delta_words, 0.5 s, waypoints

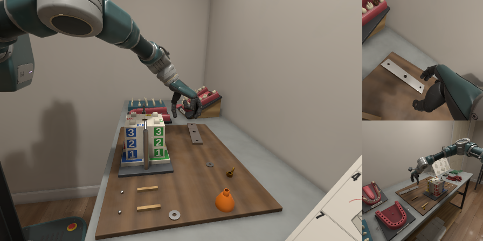R 26 217 677, 1 100 0, 99 -1 11, 61, tips 15 9 124, 24 85 125, 6 86 125, -10 40 66, -21 39 59. Camera 1151, 2 34 94, 100 -5 0

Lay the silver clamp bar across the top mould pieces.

R right 46 down 56 away 51 cw 3 tipright 1 close 12t500505500i500495500m500494500r500500500l500500500
